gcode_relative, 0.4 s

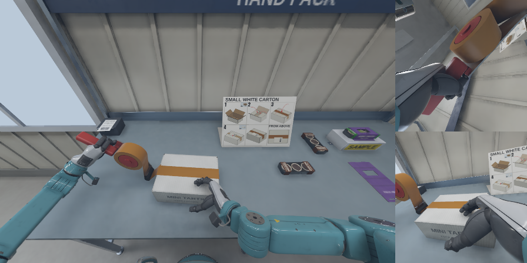R 323 8 126, 13 76 -64, 98 -18 -2, 79, tips 15 0 125, 21 94 126, 4 94 125. L 510 359 247, 99 -15 7, 16 72 -67, 0, tips 42 -75 92, 19 -32 88, 7 -31 72. Base. Head 0 42. Camera 121 0 620, 74 0 -67, 0 -100 0

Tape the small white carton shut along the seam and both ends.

T1 G91 G1 X0.0 Y0.0 Z0.0 A0.0 B0.0 C0.0 S79.2
T2 G91 G1 X0.7 Y7.1 Z-10.1 A-3.7 B0.4 C-0.2 S0.0
